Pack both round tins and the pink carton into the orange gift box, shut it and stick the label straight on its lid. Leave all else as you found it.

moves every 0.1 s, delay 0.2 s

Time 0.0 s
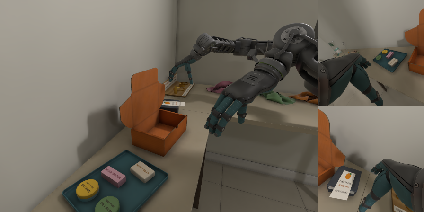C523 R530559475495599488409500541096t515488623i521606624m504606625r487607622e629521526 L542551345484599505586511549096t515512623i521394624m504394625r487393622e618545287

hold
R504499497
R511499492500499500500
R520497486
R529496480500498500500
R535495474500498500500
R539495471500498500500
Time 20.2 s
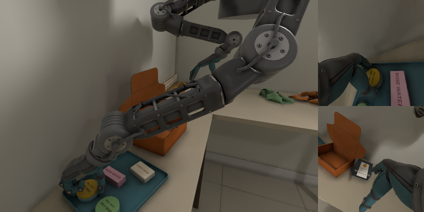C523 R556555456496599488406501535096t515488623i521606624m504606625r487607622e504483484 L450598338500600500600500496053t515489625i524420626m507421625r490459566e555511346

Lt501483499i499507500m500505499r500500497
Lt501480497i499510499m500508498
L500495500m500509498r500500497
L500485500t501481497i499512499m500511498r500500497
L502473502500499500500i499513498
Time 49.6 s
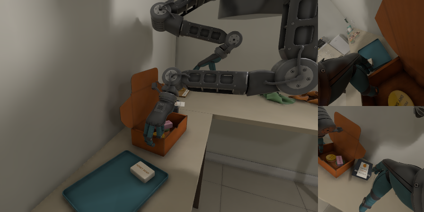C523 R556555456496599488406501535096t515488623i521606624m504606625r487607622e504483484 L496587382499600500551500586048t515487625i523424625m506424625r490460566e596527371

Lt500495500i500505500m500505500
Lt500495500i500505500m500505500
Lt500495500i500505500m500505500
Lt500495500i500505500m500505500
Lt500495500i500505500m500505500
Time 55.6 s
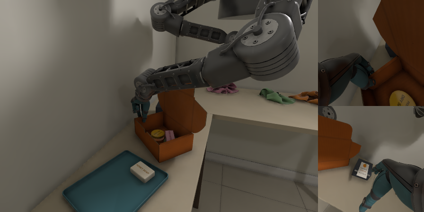C523 R556555456496599488406501535096t515488623i521606624m504606625r487607622e504483484 L482586420499600500543500410006t515465624i524444625m507444625r490457556e553507340

Lt500510500i500489500m500488499r500501502
Lt500517500i500482500m500479500r500502506
Lm500483501r500503507
Lr500502506
Lt500503500m499498500r500501504
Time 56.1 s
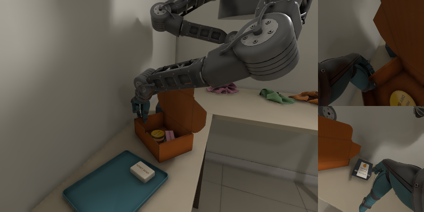C523 R556555456496599488406501535096t515488623i521606624m504606625r487607622e504483484 L482586420499600500543500410028t515475625i524432626m507432625r490458558e553507340

hold
Lr500500502
hold
R504500499501503499500e502502497
R511500498504509497500e506505491 L500499500
R522499495507516493500e511510486 L500497500
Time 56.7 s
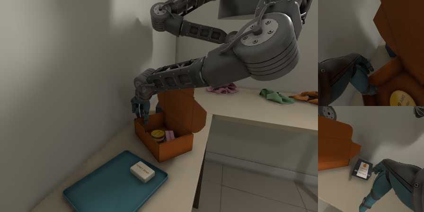C523 R556555456496599488406501535096t515488623i521606624m504606625r487607622e504483484 L482586420499600500543500410046t515484625i524423625m506423625r490460566e553507340

R532499492510524490500e516516484 L500495499
R538499491512530488500e519522487 L500489499
R541499491514532488500e522528493 L500479500
R542499492514532487500e523531501 L505472495498502502500
R542499493514533487500e525534508 L514471485493506505500
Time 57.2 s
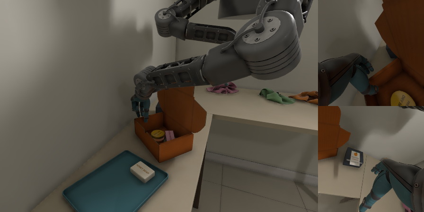C523 R571555453509600502427505568096t515488623i521606624m504606625r487607622e510489478 L482583420499600500543500410046t515484625i524423625m506423625r490460566e553506339

R541500492514533487500e527537515 L525477473488511510500
R540500493514533487500e531539521 L533484464485515514500
R534500494515532487500e531535526 L539490459483517515500
R525500496517531487500e528529528 L540493458482517516500
R513501498520529487500e519520526 L538493458482517516500
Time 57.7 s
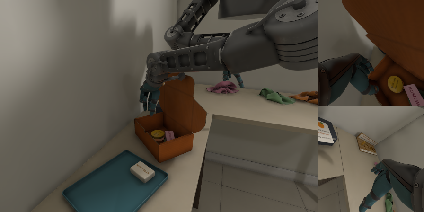C523 R593554450536592514476495597096t515488623i521606624m504606625r487607622e523507483 L492571408482597484529490405046t515484625i524423625m506423625r490460566e559499327

R505501500522528487500e502507520 L538493457482517516500
R499501500522527487500e487494514 L538493456482518516500
R497501499523527488500e481490513 L538494456482518516500
R497501501523527487500 L538494456481517516500
R498500501523527487500 L539494456481517516500
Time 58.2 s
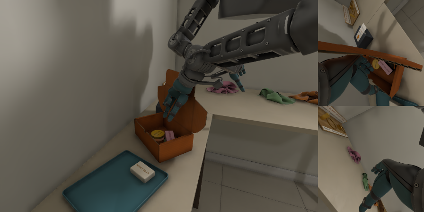C523 R598553449564575520520460589096t515488623i521606624m504606625r487607622e529514494 L510567385449579466506464407046t515484625i524423625m506423625r490460566e577484312

R499500503523527487500 L538494456482517516500
R499501502522526487500 L536494456482517516500
R499501502522526487500 L535494456482517516500
R499501503522526487500 L535494456482517516500
R499500503522526487500 L535494457482517516500
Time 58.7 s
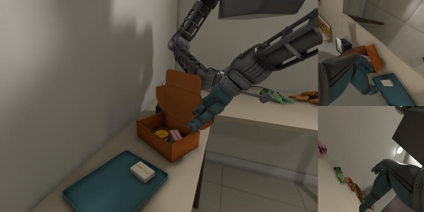C523 R598553449585551510540423550096t515488623i521606624m504606625r487607622e530516508 L528563363420549465495436423046t515484625i524423625m506423625r490460566e593463304

R500500503522526487500 L534493460481518516500
R501500503523526487500e525500545 L532493468480518515500
R501500504523527487500 L528493479478518512500
R498499504523527487500 L523494493476518510500
R493499504523526486500 L517495507475517507500
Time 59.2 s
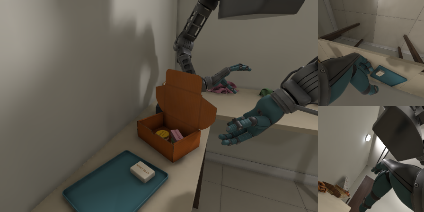C523 R598552449594531484531405497096t515488623i521606624m504606625r487607622e539518529 L545558344403517481495414450046t515484625i524423625m506423625r490460566e597448303

R484499503523525484500 L512495521474515504500
R475498503522524481500 L507495533473513501500
R466498503521524479500 L504495543472512500500
R460498503521523478500 L501495548471512499500
R458498503521523477500 L501495550471512498500
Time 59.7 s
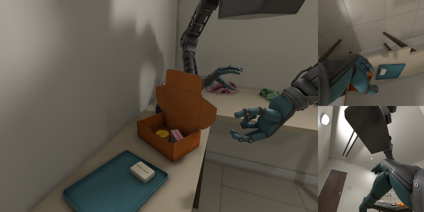C523 R590551450587518454493412452096t515488623i521606624m504606625r487607622e551513550 L552555353400506504494400495046t515484625i524423625m506423625r490460566e598452303

R457497503520522477500 L500495551471512498500
R457496502520523477500 L500495552471512498500e503556517
R457496502520523478500 L500495552471512499500
R458496502520523478500 L500495551471513499500
R457496501520523477500 L501495551471512498500
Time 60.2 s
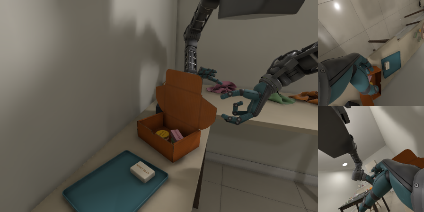C523 R568549450568508427441447439096t515488623i521606624m504606625r487607622e558503564 L552553379403515518495411545046t515484625i524423625m506423625r490460566e600475308

R457497500520523476500 L500495550472512498500
R455499500520522476500 L500495547473511499500
R455501500518522477500 L500495540477509499500
R457502499516520478500 L501497528484506499500
R461503498515519480500 L501499517490504500500
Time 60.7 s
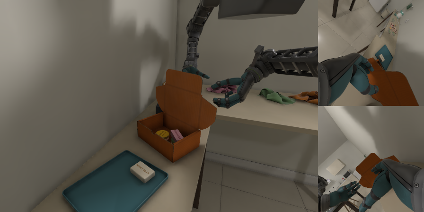C523 R544549451540515410409498459096t515488623i521606624m504606625r487607622e564493574 L553551404408528526505442581046t515484625i524423625m506423625r490460566e602503326

R462502497514517481500 L500499508495503500500
R464503498514517481500e559528475
R468503500512515483500e552529468
R474503502510513488500e537524470
R484502502506508493500e520516480
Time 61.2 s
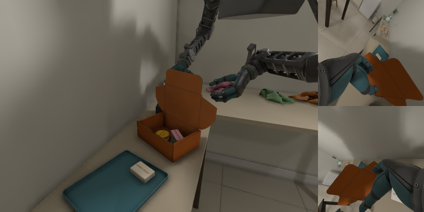C523 R524551450520528406408538492096t515488623i521606624m504606625r487607622e581497571 L553550411410533527509453588046t515484625i524423625m506423625r490460566e602511334

R492501501503504497500
hold
hold
hold
Lt504498500i500497500m500499500
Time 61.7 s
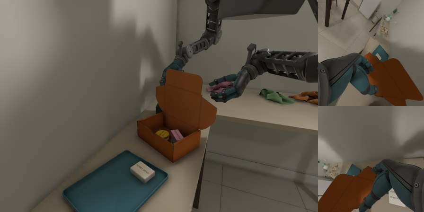C523 R519552451514533407412547504096t515488623i521606624m504606625r487607622e592505562 L553550410410533527509453588046t515484625i524423625m506423625r490460566e602511334

Lt529483498i501481499m500487502r500501506
Lt549461486i502459491m500461500r499492533
Lt548442468i502443475m499440488r495451553
Lt519434456i501455474m498442477r494406532
Lt490446461i500479484m498464478r494408500
Lt486471478i500492492m499485487
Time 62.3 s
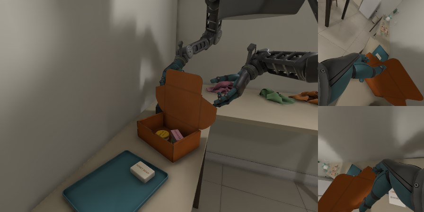C523 R519552450514533407412547504096t515488623i521606624m504606625r487607622e592505562 L553550410410533527509453588051t571438604i526372611m506372622r488435615e602511334

Lt492490492i501497496m500495494
Lt495497499r499492492
Rt505503501i500503499
Rt534524502i501513494m500508499r500503499
Rt557554489i503522488m500522495r499512496
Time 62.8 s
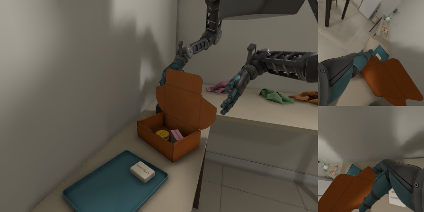C523 R519552450514533407412547504096t515488623i521606624m504606625r487607622e592505562 L553550410410533527509453588030t558397574i527357597m504347602r482357600e602511334

Rt553580469i505531477m500535486r497525488
Rt515588454i504525479m500532484r496527484
Rt485566462m501520486r497519486
Ri501506493m501510491r498510492
Ri501504495m500507493r499509491
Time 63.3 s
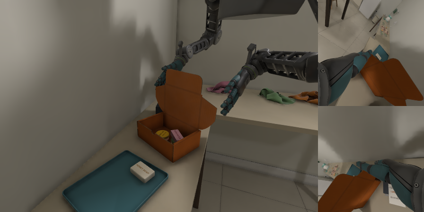C523 R519552450514533407412547504045t578581587i525637604m504645611r484634608e592505562 L553550410410533527509453588029t556396574i527357597m504347602r482355598e602511334

Rt493504498
R499500493 L497501495
R497502482t498501499 L490503486500501500500
R494503472499501500500 L485504477
R494504468499502499500 L483504474499502500500
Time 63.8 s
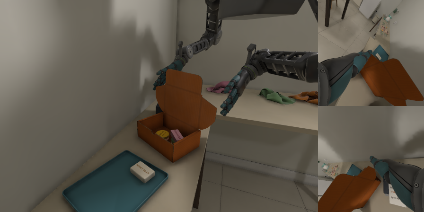C523 R518552449514533407412547504028t556603575i526639602m504654602r483645597e592505561 L552551410410533528509453588029t556396574i527357597m504347602r482355598e602510334

R495503474 L485504481
R497503482 L487504490
R496503489 L489504498e492499498
R497504491i500503496 L490504500
R498503490 L490503499
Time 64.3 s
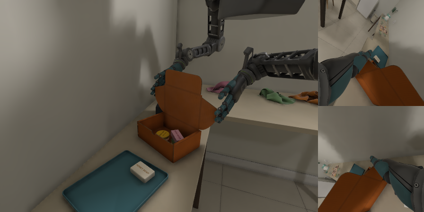C523 R516553437512532406412548505028t556604574i526640601m504654602r483645597e593515548 L545553401410533529511453588029t556396574i527357597m504347602r482355598e599504326

R498504489i500503495 L490503499r500501501
R498504489i500503496 L489503499501500501500i499500501m500501501r500501501
R496503488499499500500i500502496 L488502498501501502500i498500501r501501501
R495503488498499501500i499502497 L487502497500501503500
R494503488497499501500i498501498 L486502497500502503500i497503505m498502503r501501501
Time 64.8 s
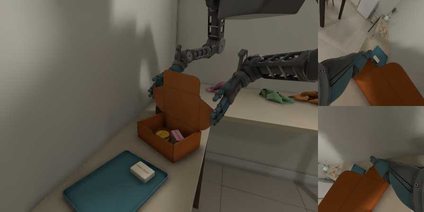C523 R514555432512533406412547505030t556604574i528644596m504654602r483645597e592518542 L540554399410533528510454588031t556396574i529354593m505346600r482354596e596504326

R495503488497498501500i498500498 L486502498500502504500i496505507
R498502488496498501500i498500498 L486502500500503504500i496506508r501502502
R500503488496497501500i498501497 L487502503500503504500i497506507
R501503489497497501500i498501496r500499501 L488502504500503504500i497506506
R502503487496497501500i498502495 L487502505499503505500i497506505m500499500r501501501
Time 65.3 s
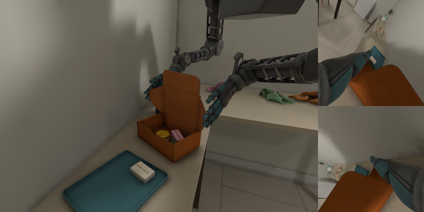C523 R511555426512528405410544502031t556604574i528646594m504654602r483645597e589521539 L534555397409529529515457589030t556396574i527355595m504347603r482355597e594503325

R504503484494497502500i499501497 L484503507499504507500i498502502
R506503483494496502500i501498503r499498502 L484503510499504507500i498501501
R508502485494496501500i501498504 L486501511501504506500i499499500m501500500
R509500488494496499500i501498504r499498503 L489500511502504505500m501499499
R510500489494496498500i500498503r499498503 L491500511502504505500i501499499r500502502
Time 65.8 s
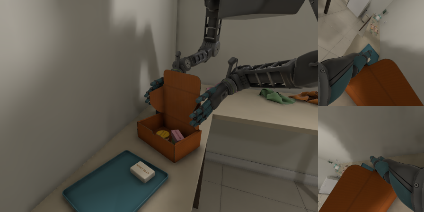C523 R512556419516522404409540494031t556604574i526646593m504654602r483646596e583522538 L527556401408521533523460589028t556396574i525359599m504347602r483355597e591506327

R507500492496497499500r498497504 L493501509502503504500i502499498
R504501496498498499500r498497503 L496500505501502502500i502498498m500499498r500502503
Rt501500501r499498502 Lt498499500
Rt501499501r499498502 Lt497499501
Rt499500501 Lm500499498r500502502
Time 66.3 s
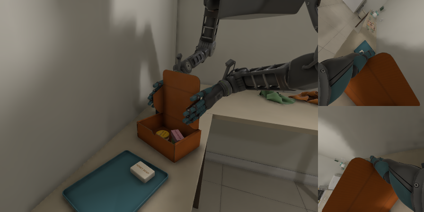C523 R515556415520515403410541487030t556604573i527644596m504654602r482645597e578522539 L524556404409516538529460587030t558397574i527356597m505346602r483355597e589507329

Lt497500501m500499498
R500501495 L495502500501500500500r500501501
R497503492501499499500t498500502 L490503497501499499500t496499501m500498498
R494504488502499498500t497500502r500498502 L486504494502498499500
R494505487502499497500t495501502 L485504494502498498500m500498497
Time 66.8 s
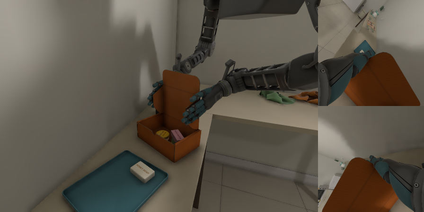C523 R515556415521515403410541487030t558603573i527644596m504654602r481645597e577522539 L524556404409516538529459587029t556396574i527356597m505348605r483356598e589507329

R495506487502499497500 L486506495502498498500m500497496
R496507488502499498500t494501502r502499502 L486506496502498498500t493498502r500501500
R496509488502500497500 L486508496502498498500m500499498r500500499
R496510488503501496500t493501502 L487510497503498497500t492498502
R497511488504501496500r501498502 L487512497503498496500t493498502r500499500
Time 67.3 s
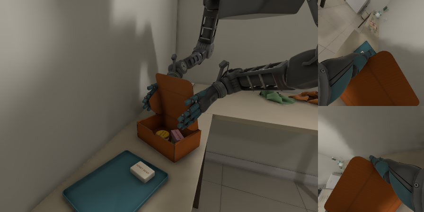C523 R510558410522518404411543488030t558604574i527644596m504654602r482645598e573524534 L518557399408518535524457587031t560397574i527356597m504346602r482356598e588506327

R497512488505502496500r501497503 L488512497504498496500t491498502m500499498
R496514487503505500500t494501503 L486514497500495498500m500498497
R494516484501509506500t497500503r501500500 L485517494495491501500t490498502m500498496
R494519484497509512500t497500502 L485519495490490506500t491498502m501497495r500499499
R497520485493508514500t497500502r500501499 L486518495487492511500m501497495r500500499
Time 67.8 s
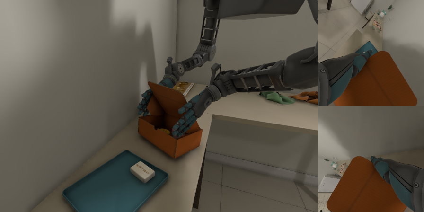C523 R504562405517522404412546495029t553605574i527644596m504654602r483643600e574527525 L512562393408524530516455588028t556396574i527356597m504349605r482355598e586504326

R500519487491505514500r500501499 L488517497488494512500t495500501m500500499
R502515491491503511500r499501498 L492514500491496511500t499500500
R502512493492501508500t501500500 L494511502494498510500t506501499
R502511493492501507500t503500499 L494510501494498509500m500496495
R500506497493501505500 L498505499496498507500t506501499
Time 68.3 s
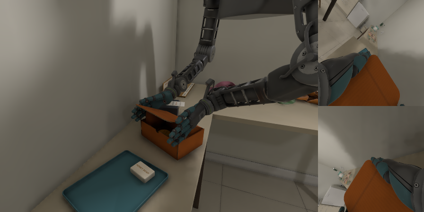C523 R500570401505514401403526499029t551605576i527644596m504654602r483644598e571528518 L507570390403514518514475596026t548395575i527356597m504351608r482355597e583512335

R499498503t500500499 L505497497e498501502
R495492511t502500499 L512492492t501500500
R490489520 L519490486
R488483522504498501500 L527492494500501500500t499500500
R490475519512493504500t501500500 L534496510501503500500t497499500
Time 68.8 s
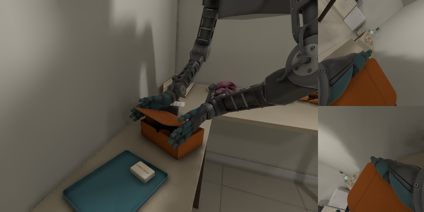C523 R498570403504507400402520498029t554604575i527644596m504654602r482645597e565527520 L509569387402508516514481597028t556396575i527356597m504350607r482355597e583514337

R492467516518488506500t501499500 L541500525501505499500
R493464516521486507500t499500500 L545501531501506498500t499499500
R493462516522485507500t497501500 L546501532501507498500t502501500
R494462514523485507500t494502500e455474530 L546501532501507498500
R496466511523485507500t498501500 L547502532501507498500t503501500
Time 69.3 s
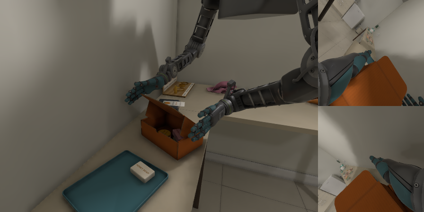C523 R494557413518533407402514486030t556603574i527644596m504654602r482645597e559522535 L529568396403510523521479596027t554396575i527356597m504350606r482355597e590513336

R499472505523485507500t502499500 L546501533501507498500t499499500e513508514
R504480496522484507500 L544502534502510499500t499500500e510508514
R508486488522484507500 L541504536504513499500t500500499
R511493481523485507500 L527507539506518500500t501500500
R515497477523485507500 L508510542508523502500
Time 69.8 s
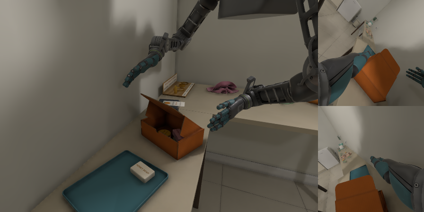C523 R495544417533568435407512465030t555604575i527644596m504654602r482645597e537511543 L552569413408512537534476591028t555396574i527356597m504350606r482355597e597517342

R515499475523485507500 L486511539508525503500
R515499474523485507500 L471511534508523503500t499500500
R516500474523485507500 L469509525506518502500
R517501474523484507500 L475506517504513501500
R516501476522485507500 L486503510502508500500
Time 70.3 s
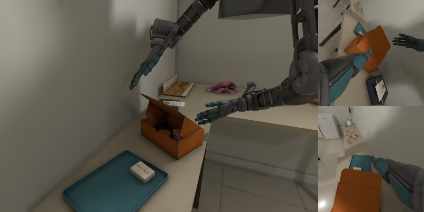C523 R502543406535591477417519448030t555604575i527644596m504654602r482645597e521507524 L551574434428502569565468569028t556396574i527356597m504350606r482355597e592519346

R516500477520486507500e483482447 L493501504
R513500481516489505500
R509501487512492504500
R505501493507496502500 L500500500
hold
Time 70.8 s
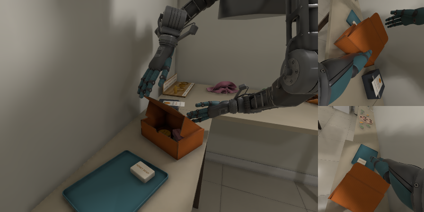C523 R509544397526595516428530437030t555604575i527644596m504654602r482645597e511500498 L546575437435500576571466561028t555396574i527356597m504350606r482355597e586519345

hold
hold
hold
R504508505501500498500 L497500497
R509515510503501496500 L495500494500501501500
R512518513504501496500 L493500493e492496494
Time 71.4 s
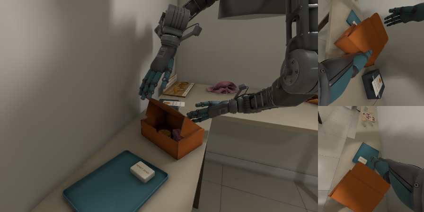C523 R510544396524595521429532437030t555604575i527644596m504654602r482645597e511498494 L546575437435500576571466561028t555396574i527356597m504350606r482355597e586519345

R511514511 L495500494
R507514507501500499500 L496500497
R502514503501500499500
R498515498501500499500
R496516496501500498500m500501499 Lm500496495
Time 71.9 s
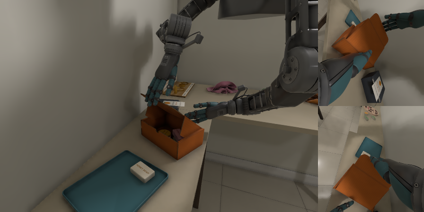C523 R515551401528593524430537439030t555604575i527644596m504654602r482645597e513501497 L543575435436499576572467561028t555396574i527356597m504350606r482355597e584518343

R496519496502500498500i500498502
R496522497502500497500i500498503m501500500r500500501 Lm500495494
R499526499504500495500r500499502 Lm500495493
R502528502506500493500i500497504 Lm501495492
R510528508507500492500m500497503 Lm501494490
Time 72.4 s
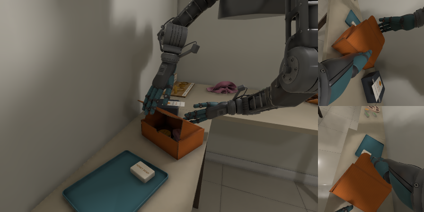C523 R512558399530592525431539440032t555604575i527646594m504657598r482647595e515503494 L543574435435500576572467561028t555396574i527356597m504351607r482355597e584518343

R518526515508500492500i500495507r500495506 Lm502491488
R524522521509500490500i500494507m500495505r500495507e506506503 Lm503487483
R525517522509501490500i500492510m500495505r500494508 Lm504481480
R519511516507501492500i500490511r500492510 Lm505482482
R506502505502500497500t499501500i500494507m500499502r500492508 Lm504486483
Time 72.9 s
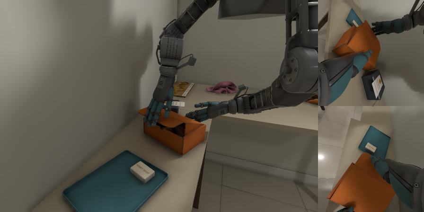C523 R516568401538586533435550443034t555604575i527648591m505656598r482650590e518505491 L545574436436500577572465560022t555396574i527356597m501362614r482357598e584518344

R493496494497500504500r500496504 Lm504486484
R483492487491500511500t499500501m500501500r500497503 Lm504486483
R477489481486500516500i499497503r500500501 Lm503488484
R477489481484500519500t501499500i499499500r500503497 L499500498m502496495
R483492485483500521500t501500500i499500499r500504496 Lm501501502
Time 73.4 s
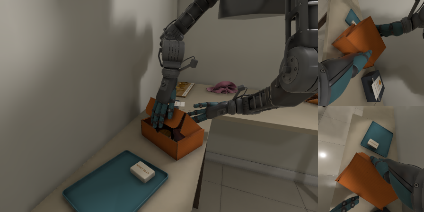C523 R517569403537587532434549443027t555604574i527640601m505653603r482641602e518505493 L543574435436499577572466560031t555396574i527356597m506343596r482355597e584518344

R490494490482500521500i500502497r500503496 Lm500502503
R495496495481500521500i500504496e504507524 Lm499502504
R497495497481500521500e506508524 Lm498504507
R500492499482500521500e509509523 Lm498506508
R502488501482500521500i500501499 Lm499505507
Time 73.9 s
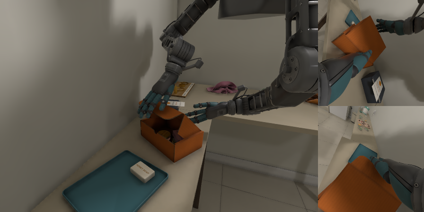C523 R507565395504600503424505435028t556604574i526641599m505653602r482644598e518507501 L543574435435500576572467561033t555396574i527356597m507341593r482355597e584518343

R503486502483500520500
R503487503485500518500
R503490502489500513500
R502494501492500509500
R500497500496500505500
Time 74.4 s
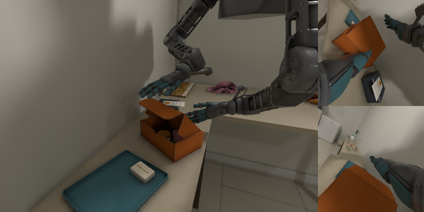C523 R507560394470592474430460440029t556604574i526643597m505653602r482645597e524512512 L543574435436499576572467561030t555396574i527356597m505346602r482355597e584518343

hold
hold
hold
Ri498493508m500488511r502486513
Ri497495507m499484515r503485514
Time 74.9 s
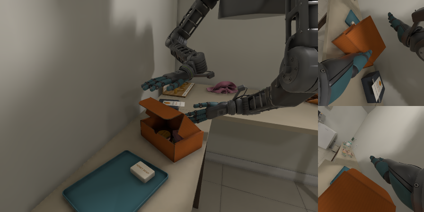C523 R507558394462587467434450444029t556604574i526643597m505653602r482645597e526513514 L543574435436499576572467561030t555396574i527356597m505346602r482355597e584518343

Ri497490510m499483514r503484513
Ri498485512m499482512r501483511
Ri499484512m499481510r500482510
Ri499483510m500481509r500482508
Ri499482509m500480507r501481506
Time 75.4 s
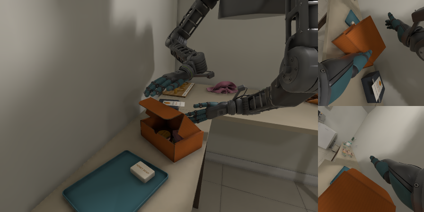C523 R507558394462587467434450444009t556604574i523626614m504630621r485622616e526513514 L543574435436499576572467561030t555396574i527356597m505346602r482355597e584518343

Ri500486506m500480505r502481505
Ri500492503m500485503r501484503
Ri500496501m500489501r501488501
Rm500493499r500493499
Rm500494499r500494499
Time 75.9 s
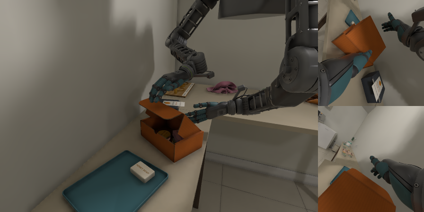C523 R507558394462587467434450444000t556604574i522602626m503601631r487593625e526513514 L543574435436499576572467561030t555396574i527356597m505346602r482355597e584518343

Ri500504499m500495498r500495498
Ri500507498m500495498r501495498
Ri500504499m500494498r501495498
Ri500500499m500494498
Ri500498500m500494497
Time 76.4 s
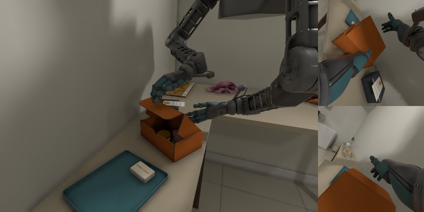C523 R507558394462587467434450444000t556604574i522602626m503590628r487583622e526513514 L543574435436499576572467561030t555396574i527356597m505346602r482355597e584518343

Ri500496501
Ri500491501
Ri500493501
Ri500496500
Ri500495500
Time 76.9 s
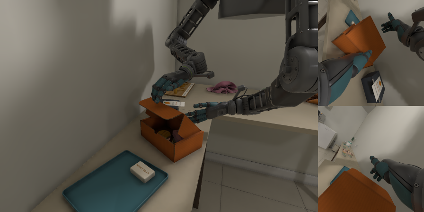C523 R507558394462587467434450444000t556604574i521594627m504583625r488581622e526513514 L543574435436499576572467561030t555396574i527356597m505346602r482355597e584518343

hold
Ri500495499
Ri500496499
Ri500496499
R499501500 L500500499
R498508497500502500500e501501493 L500500494500502500500
R496515494500505501500e505505487 L501500489500504500500
R496522492500505500500e508507485 L501500486500505500500
